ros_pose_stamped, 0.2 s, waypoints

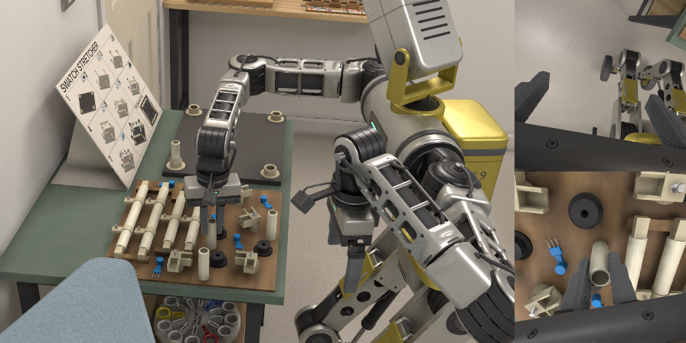R 432 -21 58, 0 0 -100, 99 10 0, 20. L 239 295 223, 0 0 -100, 0 -100 0, 110. Base. Camera 508 1121 920, -12 -84 -53, -99 11 5
right_pose: {position: {x: 0.4323, y: -0.0210, z: 0.0580}, orientation: {x: -0.670, y: -0.742, z: -0.001, w: 0.000}}
right_gripper: {position: 0.0199}
left_pose: {position: {x: 0.2391, y: 0.2955, z: 0.2232}, orientation: {x: 1.000, y: 0.001, z: 0.000, w: 0.000}}
left_gripper: {position: 0.1100}
base: {forward: 0.0000, left: 0.0000, turn_left: 0.000}

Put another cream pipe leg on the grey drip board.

right_pose: {position: {x: 0.4327, y: -0.0242, z: 0.0770}, orientation: {x: -0.670, y: -0.742, z: -0.001, w: 0.000}}
right_gripper: {position: 0.0000}
